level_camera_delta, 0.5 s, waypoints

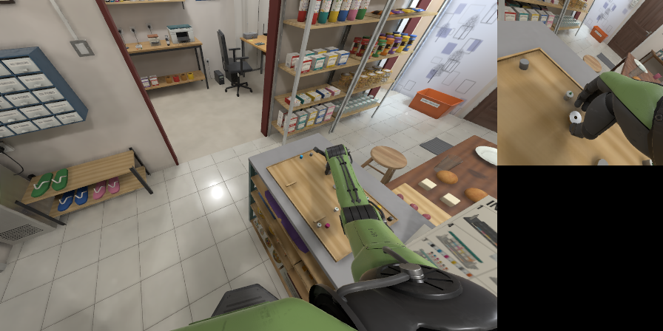R 413 651 541, 0 100 0, 78 0 63, 31, tips 15 25 124, 24 71 125, 6 72 125, -10 40 66. Base. Camera 683, 0 75 66, 100 0 0

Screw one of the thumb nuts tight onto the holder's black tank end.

R500510500500499500472t501521495i500487497m500487497r500500498 B500500500
